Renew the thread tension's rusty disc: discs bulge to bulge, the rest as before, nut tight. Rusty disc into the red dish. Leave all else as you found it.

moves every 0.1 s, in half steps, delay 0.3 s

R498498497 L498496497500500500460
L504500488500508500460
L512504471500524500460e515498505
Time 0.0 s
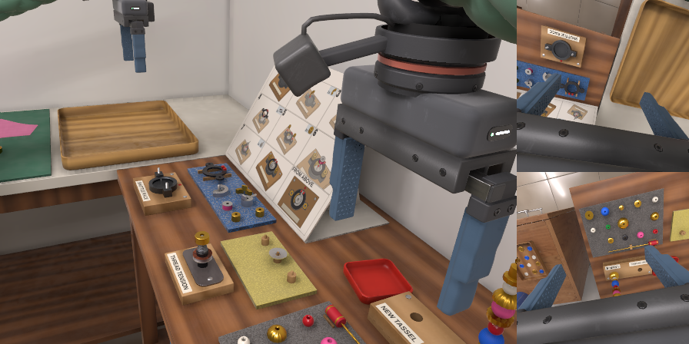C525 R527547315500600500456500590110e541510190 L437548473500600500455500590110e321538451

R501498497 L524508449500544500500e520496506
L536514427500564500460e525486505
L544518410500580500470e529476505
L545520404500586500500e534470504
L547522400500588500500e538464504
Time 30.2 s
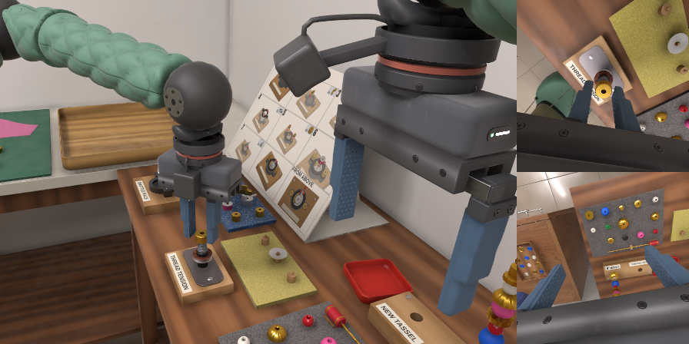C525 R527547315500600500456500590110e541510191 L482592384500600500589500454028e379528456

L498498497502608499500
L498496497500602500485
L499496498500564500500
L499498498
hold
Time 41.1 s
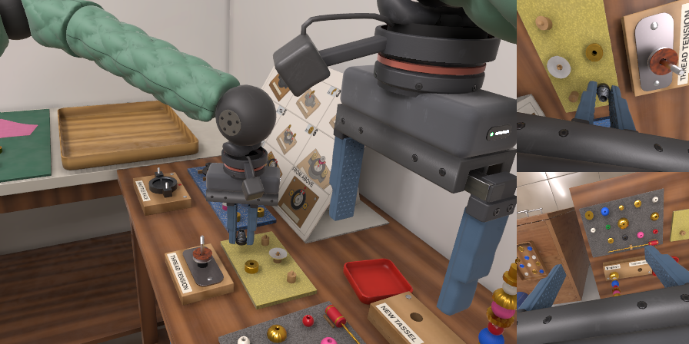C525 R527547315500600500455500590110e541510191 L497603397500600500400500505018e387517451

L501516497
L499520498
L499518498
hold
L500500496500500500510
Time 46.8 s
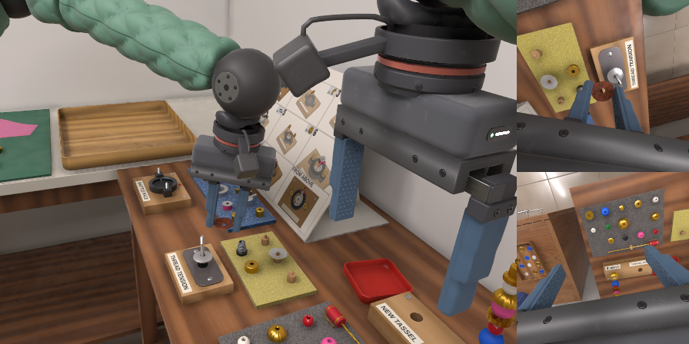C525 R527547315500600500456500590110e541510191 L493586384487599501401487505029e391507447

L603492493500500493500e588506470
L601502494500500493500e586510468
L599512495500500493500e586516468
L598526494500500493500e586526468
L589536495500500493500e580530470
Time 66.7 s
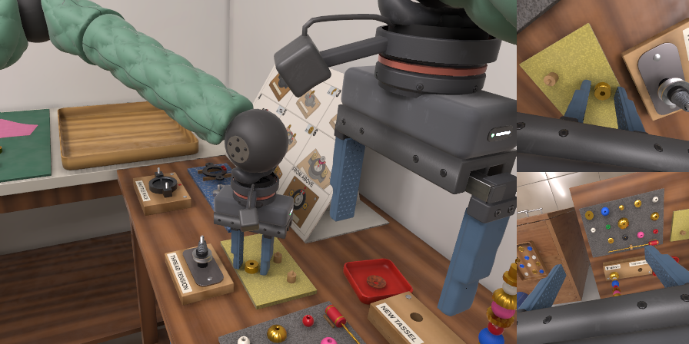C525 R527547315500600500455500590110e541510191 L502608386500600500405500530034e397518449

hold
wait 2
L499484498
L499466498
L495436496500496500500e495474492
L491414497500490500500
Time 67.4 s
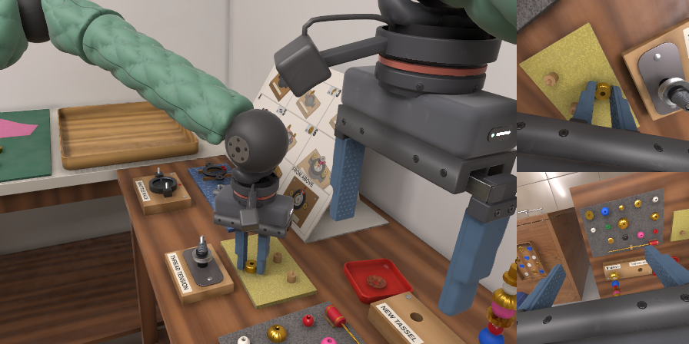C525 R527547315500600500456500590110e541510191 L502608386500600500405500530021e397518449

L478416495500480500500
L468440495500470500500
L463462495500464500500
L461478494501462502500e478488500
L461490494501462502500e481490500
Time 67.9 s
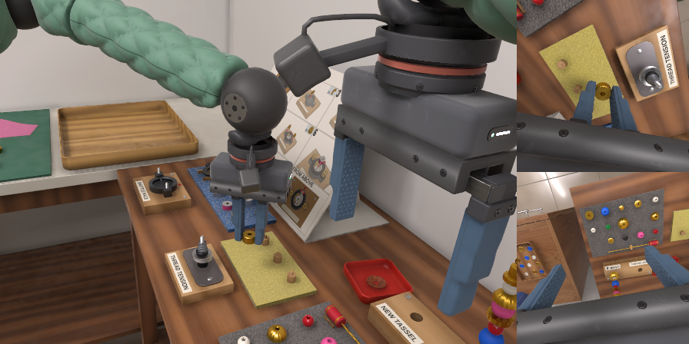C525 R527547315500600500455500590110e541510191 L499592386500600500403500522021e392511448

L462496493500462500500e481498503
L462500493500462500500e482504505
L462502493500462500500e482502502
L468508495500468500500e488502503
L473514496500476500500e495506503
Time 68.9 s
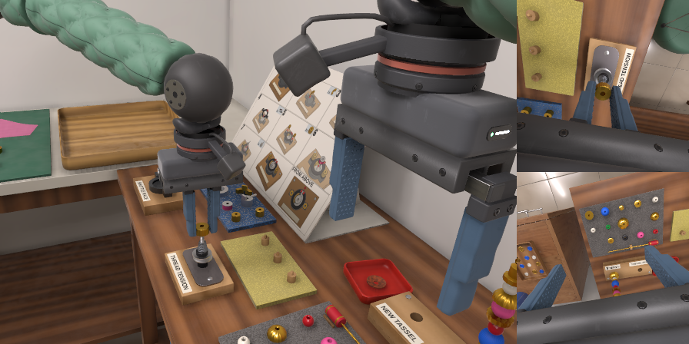C525 R527547315500600500456500590110e541510191 L482590384500600500407500463021e377509450

L499500498
L499502498
L499506498
L499508498
L499508498
L499506498
hold
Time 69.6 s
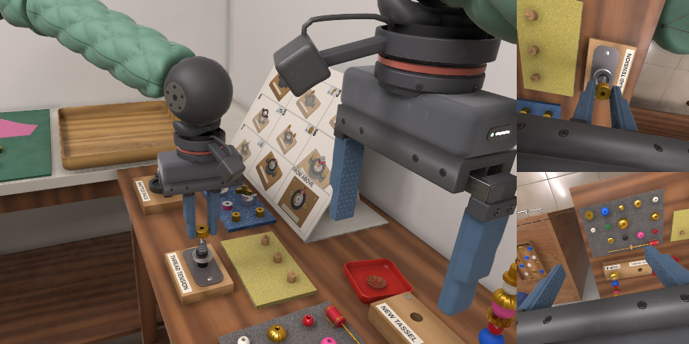C525 R527547315500600500455500590110e541510191 L482591384500600500407500463021e377510450

L498500497
hold
hold
L498500497500544500500
L498500497500590500500e512518504
L498500497500608500500
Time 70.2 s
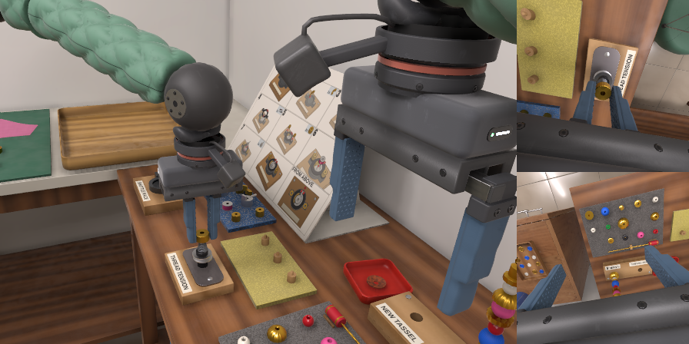C525 R527547315500600500456500590110e541510191 L482592384500600500407500463021e378510450

L498500497500610500500e513522506
L498500497500610500500
L498500497500610500500e513520506
L498500497500610500500
L498500497500614500500e512518504
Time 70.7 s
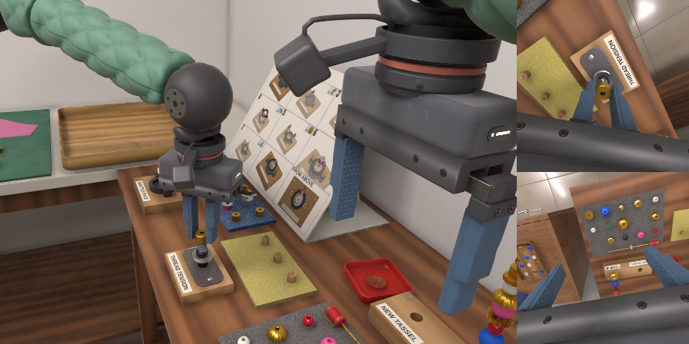C525 R527547315500600500456500590110e541510191 L482592384500600500410500544021e378514452

L498500497500612500500
L498500497501612502500
L498500497500612500500e514518503
L498500497500610500500
L498500497500612500500
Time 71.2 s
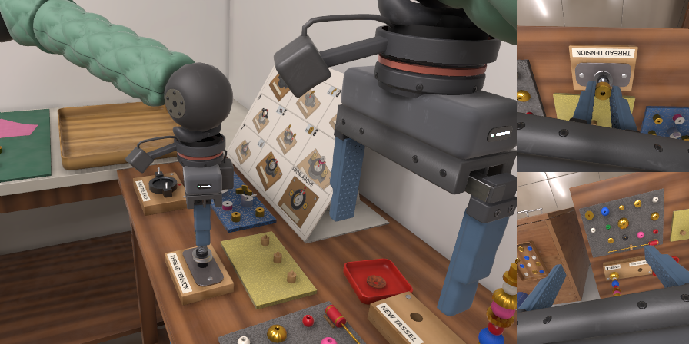C525 R527547315500600500456500590110e541510191 L482593384500600500490500599021e378519453

L498500497500610500500e512518504
L498500497500610500500
L498500497500610500500e511514502
L498498497500612500500
L498498497502610499500e513516501
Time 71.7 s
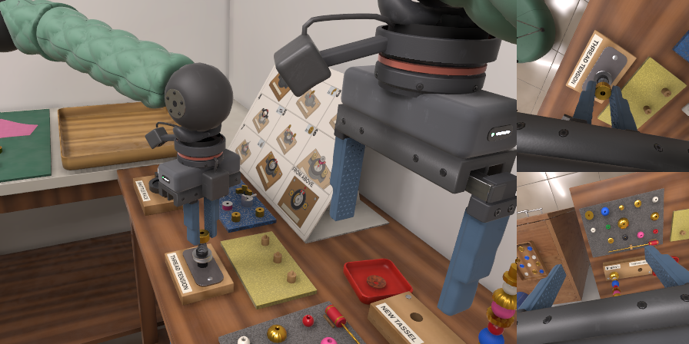C525 R527547315500600500455500590110e541510191 L482593384500600500579500561021e378524455

L498498497500612500500
L498498497500610500500e513516501
L498498497500608500500
L498498497500612500500e511514502
L498498497500612500500
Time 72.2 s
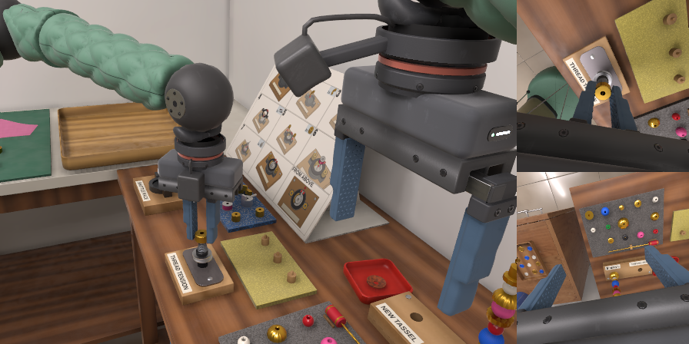C525 R527547315500600500456500590110e541510191 L482593384500600500594500465021e379527456

L498498497500612500500e511514502
L498498497500604500500
L498498497500596500500e510510501
L498498497500572500500
L498498497500548500510
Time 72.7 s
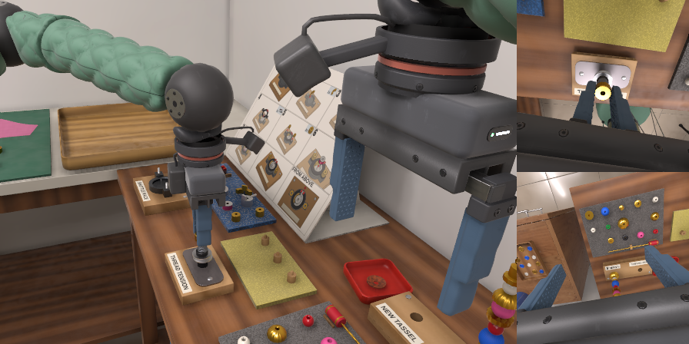C525 R527547315500600500455500590110e541510191 L482593384500600500520500402021e379531456

L498498497500524500507
hold
hold
L501496497500498500500
L501496497500464500500
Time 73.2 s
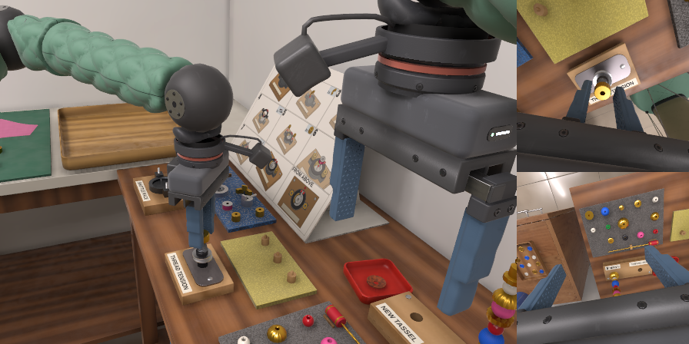C525 R527547315500600500456500590110e541510191 L482593384500600500472500404031e379533457

L499498498500420500500e508492497
L499498498500396500500
L499496498500390500500e507488496
L499496498500392500500
L501496497500392500500e509488496
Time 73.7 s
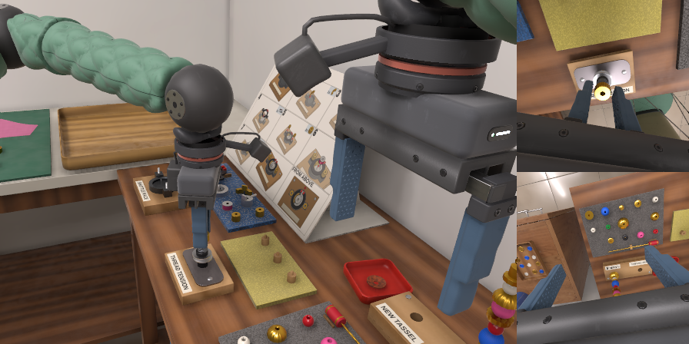C525 R527547315500600500455500590110e541510191 L482593384500600500510500401028e379532457

L500496496500390500500
L498496497501392502500e509486496
L499498498501388502500
L501496497502388499500e507484496
L499496498502392499500
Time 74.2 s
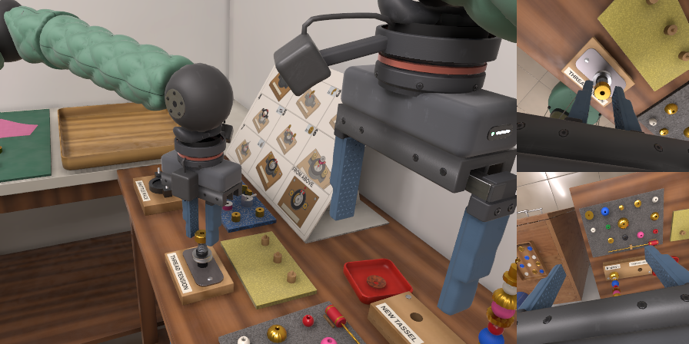C525 R527547315500600500455500590110e541509191 L482593384500600499590500456028e379529456

L499496498500392500500e507486496
L499498498500390500500
L498496497500390500500e508484495
L500496496500390500500
L501496497500392500500e509488496
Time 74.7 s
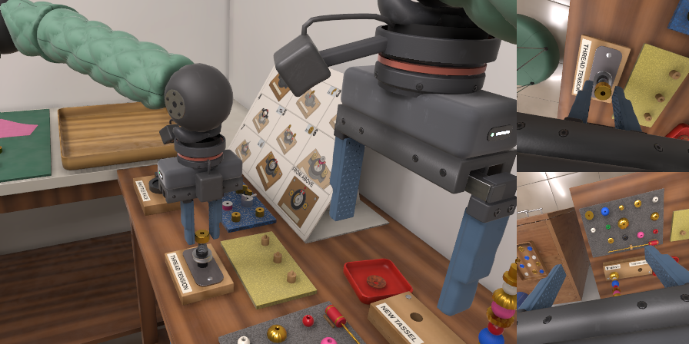C525 R527547315500600500456500590110e541510191 L482593384500600500584500553028e378525455

L499496498500392500500
L499496498500392500500e508484495
L498498497500390500500
L498496497500392500500e508486495
L499496498500390500500e507482493
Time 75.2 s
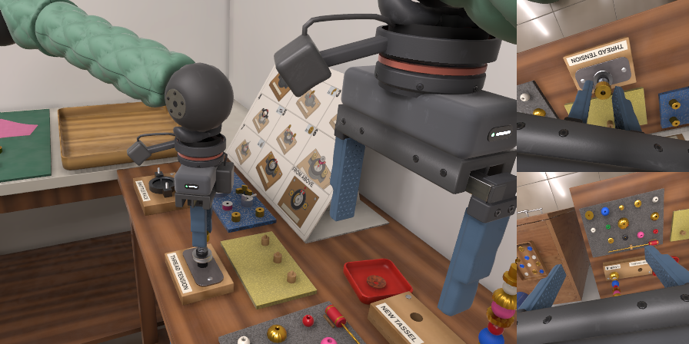C525 R527547315500600500456500590110e541510191 L482593384500600500498500600028e378521454

L499496498500390500500
L501496497500390500500e510482493
L501496497500390500500
L498496497500390500500e511480491
L498498497502390499500
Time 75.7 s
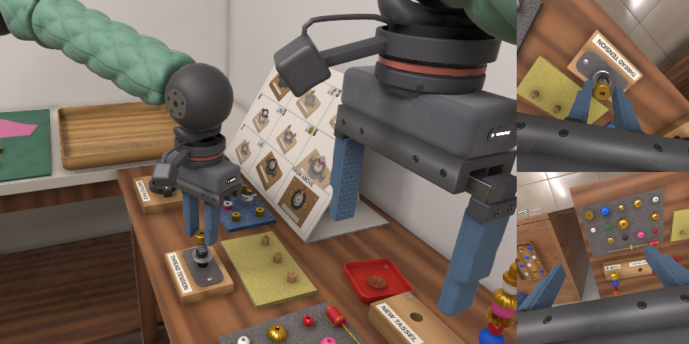C525 R527547315500600500456500590110e541510191 L482593384500600500414500551028e378516452

L499496498502410499484e509484492
L499496498500454500500
hold
hold
hold
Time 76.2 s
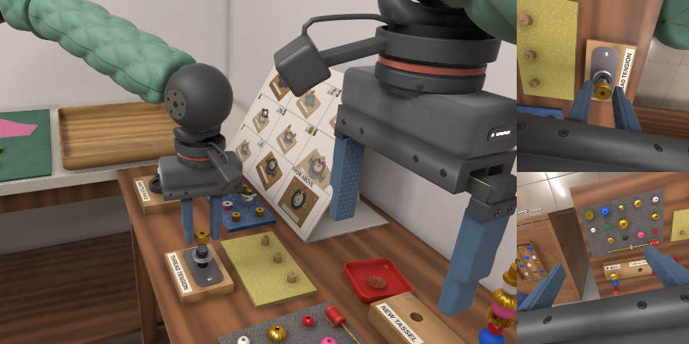C525 R527547315500600500456500590110e541510191 L482592384500600500407500464028e378511450

hold
hold
hold
L498498497500520500500
L498498497500562500500e512512504
L498498497500596500500
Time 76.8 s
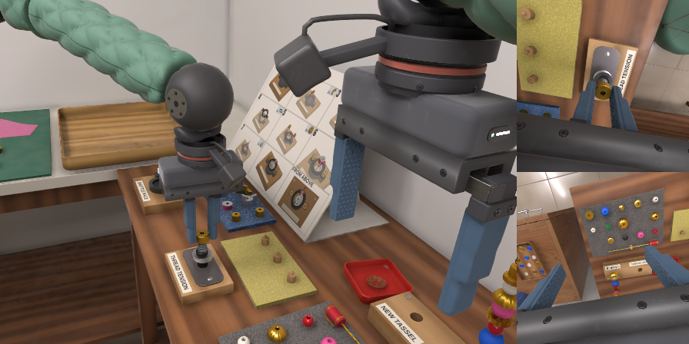C525 R527547315500600500456500590110e541510191 L482593384500600500407500463021e378510450

L498498497500610500500e512522507
L498498497500610500500
L498498497500610500500e512522507
L498498497500612500500
L498498497500612500500e513522506
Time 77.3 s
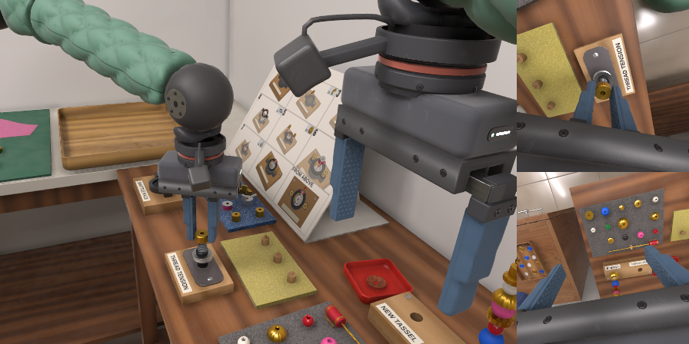C525 R527547315500600500456500590110e541510191 L482593384500600500402500522021e378514451

L498498497500610500500
L498498497500612500500e512518504
L498498497500612500500
L498498497500610500500e511514502
L498498497500608500500
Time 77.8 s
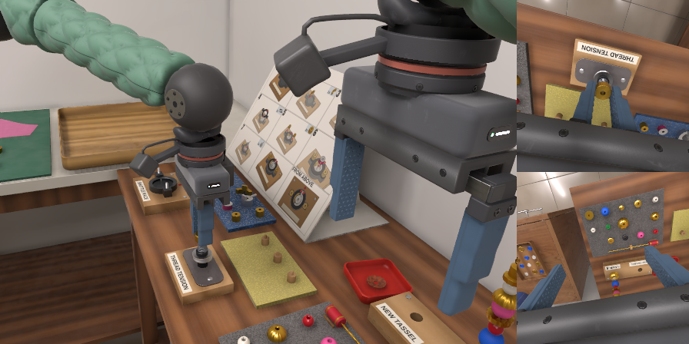C525 R527547315500600500456500590110e541510191 L482593384500600500467500595021e378519453

L498498497501610502500
L498498497501612502500e512518504
L498498497500612500500
L498498497500612500500e511516502
L499498498500610500500
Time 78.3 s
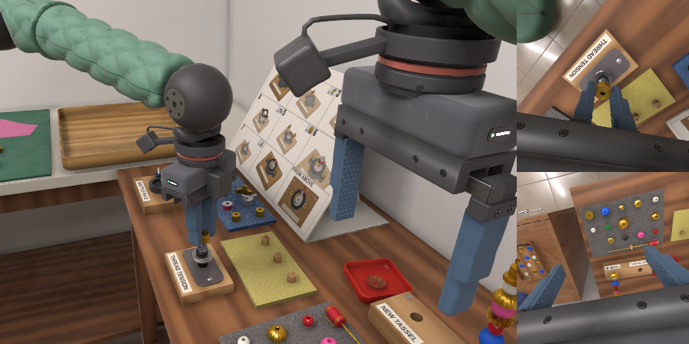C525 R527547315500600500456500590110e541510191 L482593384500600500563500577021e378523454

L499498498500610500500e511514502
L499498498500612500500
L499498498500608500500e511514502
L499498498500608500500
L499498498500610500500e511514502
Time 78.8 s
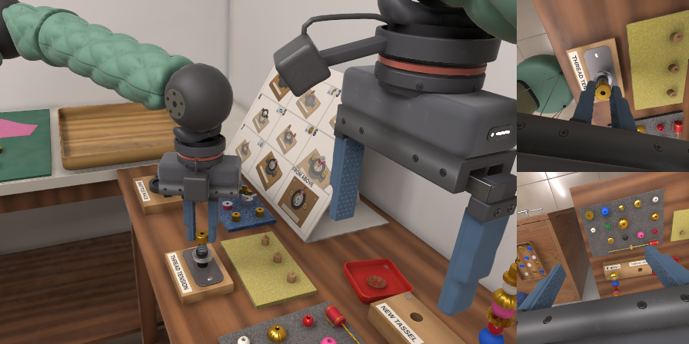C525 R527547315500600500456500590110e541510191 L482593384500600500599500486021e379527455

L499498498500610500500
L499498498500610500500e513516501
L499498498500610500500
L498498497500600500500e510510501
L498498497500564500500
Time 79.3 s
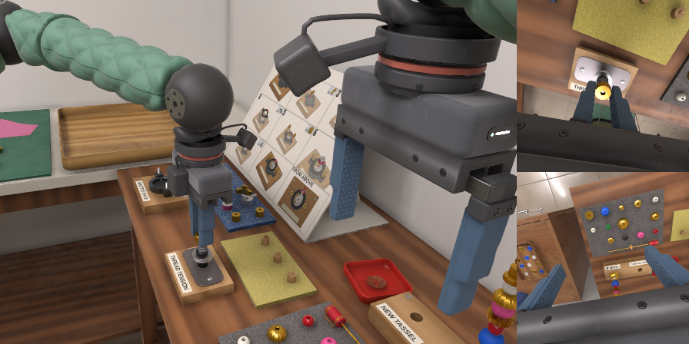C525 R527547315500600500455500590110e541510191 L482593384500600500540500408021e379531456

hold
hold
hold
L499498498500500500510
L499498498500500500507
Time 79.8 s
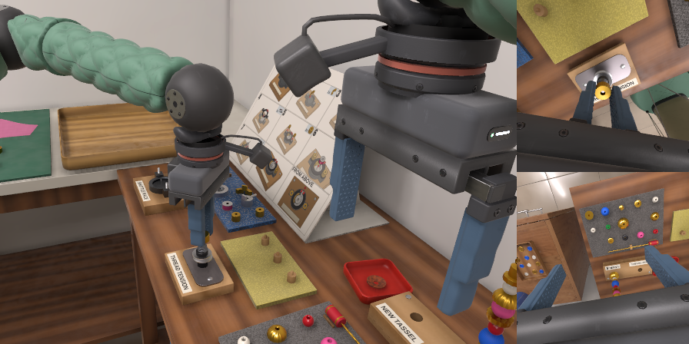C525 R527547315500600500455500590110e541510191 L482593384500600500472500404021e379532457

hold
hold
L500496496502476499500
L500496496502432499500e509496499
L499496498500402500500e509492496
L499496498500390500500
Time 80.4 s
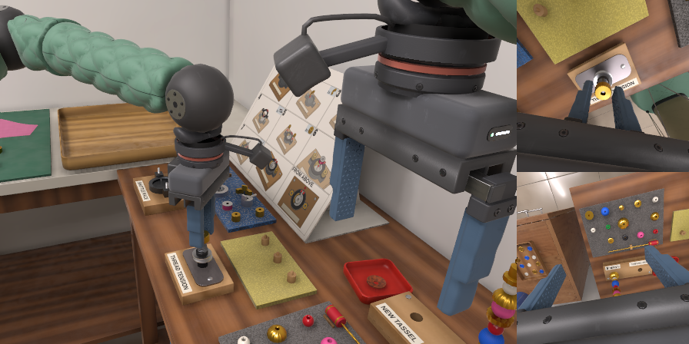C525 R527547315500600500456500590110e541510191 L482593384500600500472500404028e379533457

L501498497500388500500e508490497
L500498496500390500500
L498496497500392500500e507486496
L499496498500392500500
L499496498500392500500e507488496
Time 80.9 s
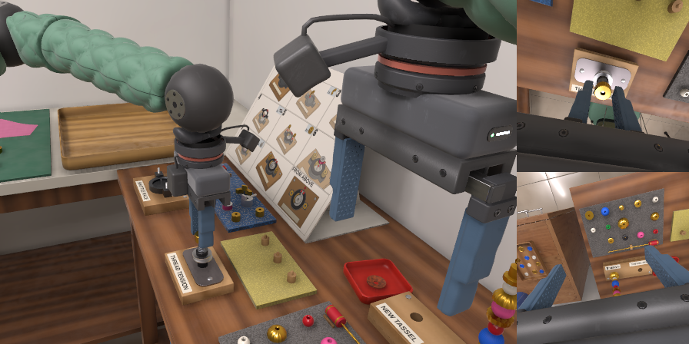C525 R527547315500600500456500590110e541510191 L482593384500600500553500415028e379530456

L499496498500390500500
L501496497502392499500e509486496
L501498497500390500500
L498496497500388500500e510484493
L498498497500390500500
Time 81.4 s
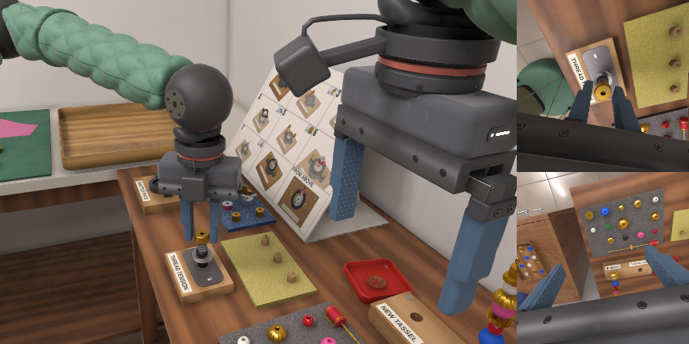C525 R527547315500600500456500590110e541510191 L482593384500600499600500499028e378527455

L499496498500390500500e510486493
L499496498500392500500
L499496498500390500500e510484493
L498498497500392500500
L498496497500390500500e510484493
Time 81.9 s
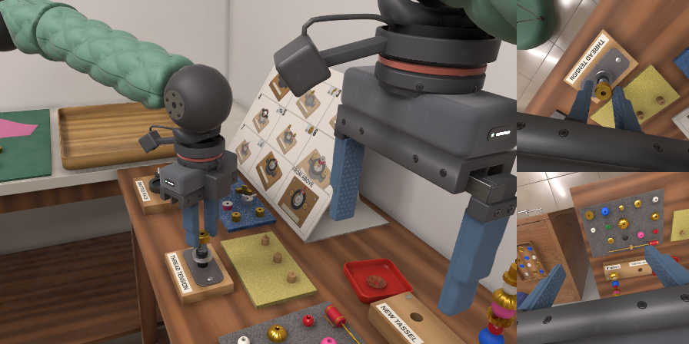C525 R527547315500600500456500590110e541510191 L482593384500600500553500585028e378523454

L501498497500388500500
L501496497500390500500e510482493
L499498498500390500500
L499496498500388500500e509482492
L499496498500388500500
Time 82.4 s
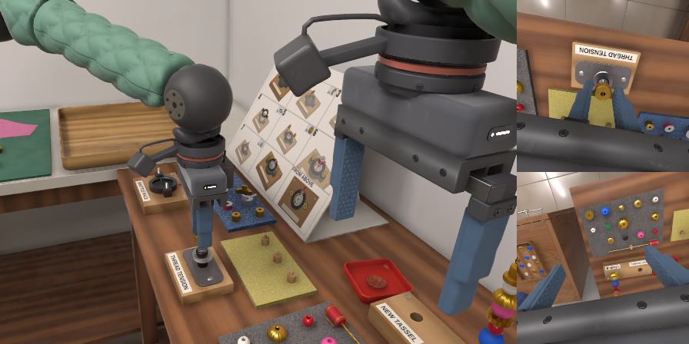C525 R527547315500600500456500590110e541510191 L482593384500600500456500590028e378518453

L500496496500390500500e509478492
L498496497500392500500
L499496498500402500484
L499498498502440499500
L499496498502480499500e511492495
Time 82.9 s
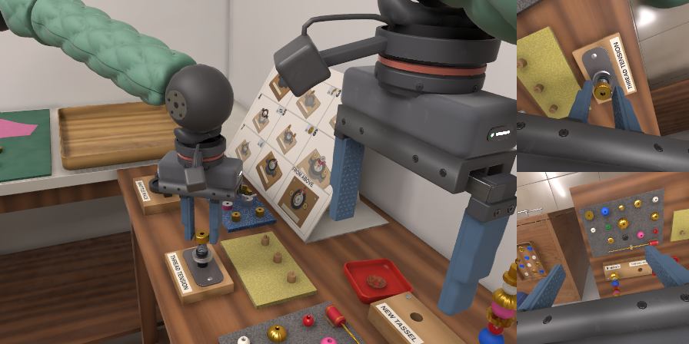C525 R527547315500600500456500590110e541510191 L482593384500600500402500518028e378513451

hold
L499496498500510500500
L499496498500550500500
L499496498500590500500e512520507
L499496498500608500500
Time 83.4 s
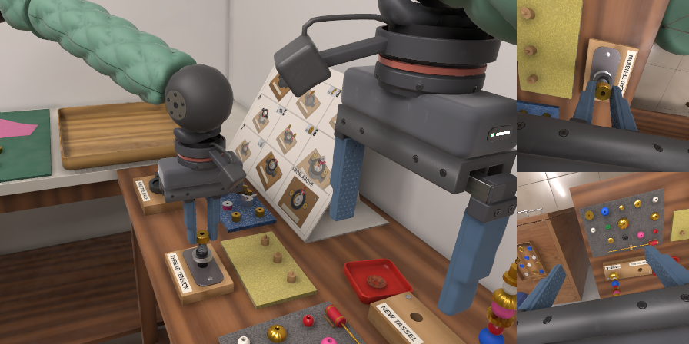C525 R527547315500600500456500590110e541510191 L482593384500600500407500462021e378510450

L499496498500608500500e512520507
L499496498500608500500
L499496498500610500500e512518504
L499496498500610500500
L499498498500610500500e512518504
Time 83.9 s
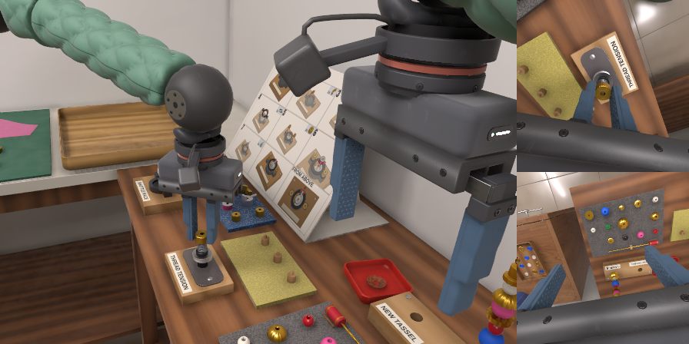C525 R527547315500600500456500590110e541510191 L482593384500600500407500536021e378515452

L499498498500610500500
L499498498500608500500e512518504
L499498498500608500500
L499498498500608500500e511514502
L499498498500610500500
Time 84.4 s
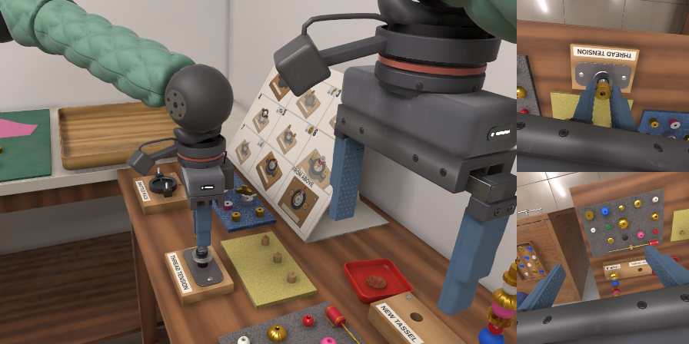C525 R527547315500600500456500590110e541510191 L482593384500600500483500598021e378520453

L500498496500610500500
L498498497500612500500e514518503
L498498497500610500500
L498498497500608500500e513514501
L498498497500610500500
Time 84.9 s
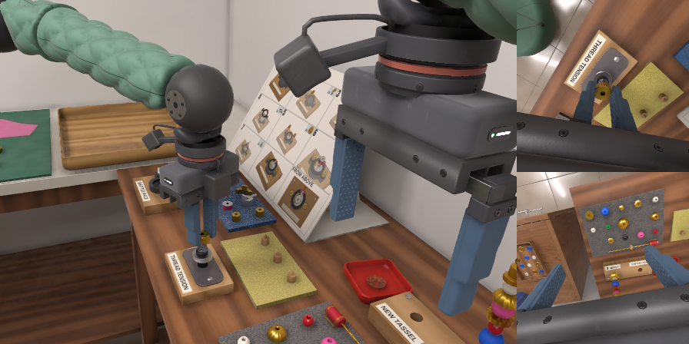C525 R527547315500600500456500590110e541510191 L482593384500600500574500567021e379525455

L498498497500610500500e513514501
L498498497500610500500
L498498497500612500500e510510501
L498498497500610500500
L498498497500608500500e511516502
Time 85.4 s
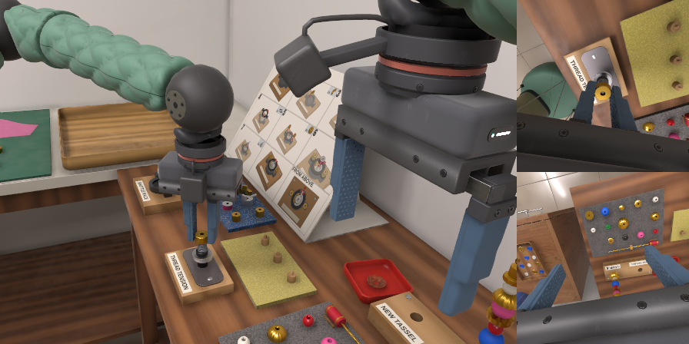C525 R527547315500600500456500590110e541510191 L482593384500600500596500473021e379528456

L498498497500608500500
L498498497500602500500e508510502
L498498497500592500500
L498498497500570500500
L498498497500544500510
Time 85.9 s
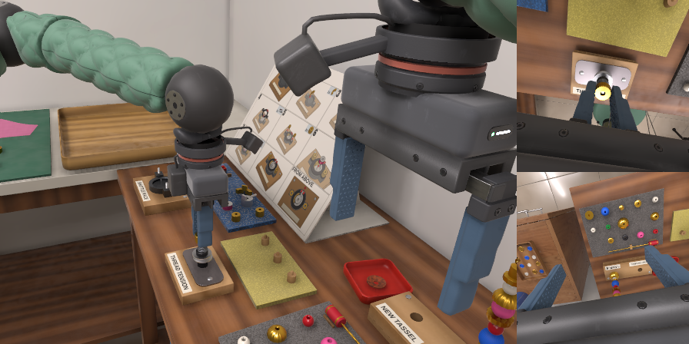C525 R527547315500600500455500590110e541510191 L482593384500600500527500404021e379531456

L498498497500522500507
hold
hold
L499496498500494500500
L501496497500458500500e506490498
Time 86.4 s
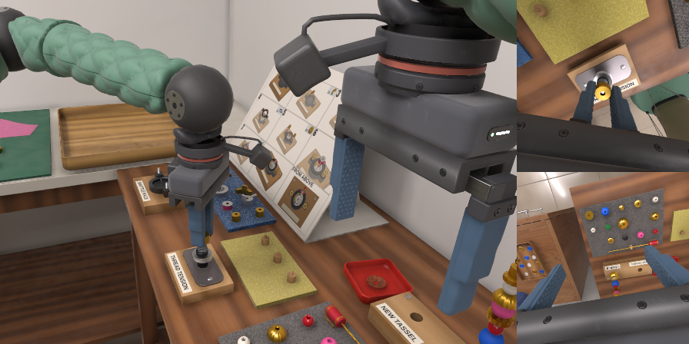C525 R527547315500600500456500590110e541510191 L482593384500600500472500404024e379533457

L501496497500416500500
L499496498500396500500e509492496
L499498498500392500500
L499496498500392500500e509490496
L498498497500388500500
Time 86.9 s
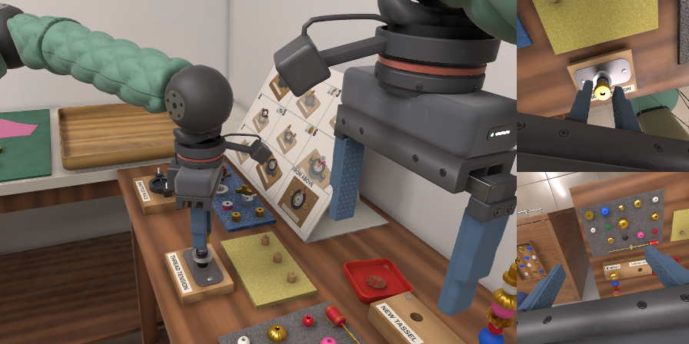C525 R527547315500600500456500590110e541510191 L482593384500600500503500400028e379532456

L500496496500390500500e507484496
L499496498500392500500
L499496498500390500500e508486495
L499498498500390500500
L500496496500390500500e511488495
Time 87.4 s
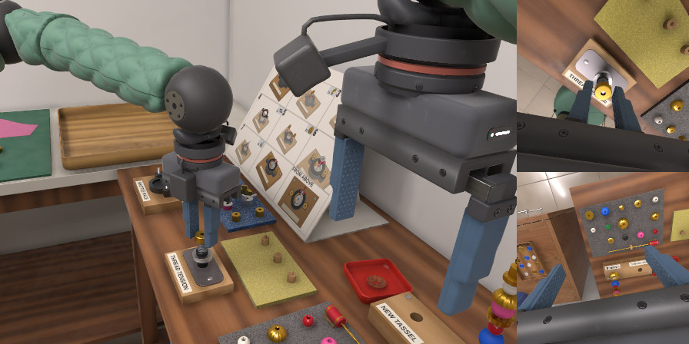C525 R527547315500600500456500590110e541510191 L482593384500600499586500449028e379529456

L501496497501390502500
L499496498501390502500e511486495
L499498498500392500500
L498496497502392499500e508486495
L498496497500390500500
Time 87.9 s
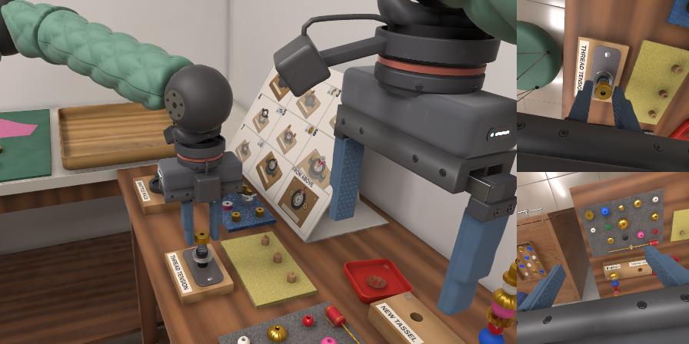C525 R527547315500600500456500590110e541510191 L482593384500600500588500547028e379525455

L501496497500390500500e508484495
L499498498500392500500
L499496498500390500500e510482493
L499498498500390500500
L501496497500390500500e510482493
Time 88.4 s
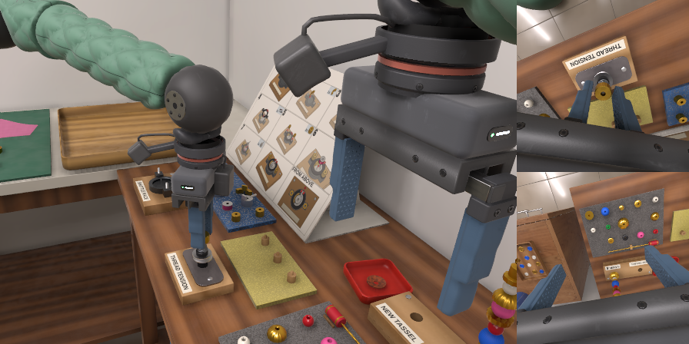C525 R527547315500600500456500590110e541510191 L482593384500600500507500600028e378521454

L498498497500392500500
L498496497500390500500e509482492
L499496498500388500500
L501496497502390499500e511478491
L499496498502390499500
